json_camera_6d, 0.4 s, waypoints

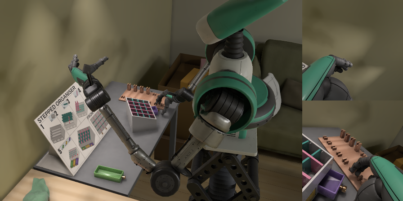R 52 37 1964, -42 72 55, -26 -68 69, 68, tips 15 5 125, 24 88 125, 6 88 125, -10 41 63, -21 40 56. L -218 -149 1288, 26 -67 70, 95 6 -30, 96, tips 15 12 123, 21 -106 124, 4 -106 125, -13 -107 122, -28 -104 102. Base. Camera 1920, 1 -84 -55
{"right": {"position": [0.052, 0.037, 1.964], "rotation": [-0.868, -0.146, -0.475, -0.262, -0.678, 0.687], "gripper": 0.068, "thumb": [0.015, 0.005, 0.125], "index": [0.024, 0.088, 0.125], "middle": [0.006, 0.088, 0.125], "ring": [-0.010, 0.041, 0.063], "little": [-0.021, 0.040, 0.056]}, "left": {"position": [-0.218, -0.149, 1.288], "rotation": [-0.160, -0.744, -0.649, 0.952, 0.057, -0.300], "gripper": 0.096, "thumb": [0.015, 0.012, 0.123], "index": [0.021, -0.106, 0.124], "middle": [0.004, -0.106, 0.125], "ring": [-0.013, -0.107, 0.122], "little": [-0.028, -0.104, 0.102]}, "base": [0.000, 0.000, 0.000]}

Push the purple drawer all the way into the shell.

{"right": {"position": [0.051, 0.016, 1.985], "rotation": [-0.793, -0.181, -0.582, -0.221, -0.804, 0.552], "gripper": 0.069, "thumb": [0.016, 0.005, 0.125], "index": [0.024, 0.088, 0.125], "middle": [0.006, 0.088, 0.125], "ring": [-0.010, 0.040, 0.065], "little": [-0.022, 0.039, 0.059]}, "left": {"position": [-0.218, -0.149, 1.288], "rotation": [-0.160, -0.744, -0.649, 0.952, 0.057, -0.300], "gripper": 0.096, "thumb": [0.015, 0.012, 0.123], "index": [0.021, -0.106, 0.124], "middle": [0.004, -0.106, 0.125], "ring": [-0.013, -0.107, 0.122], "little": [-0.028, -0.104, 0.102]}, "base": [0.000, 0.000, 0.000]}
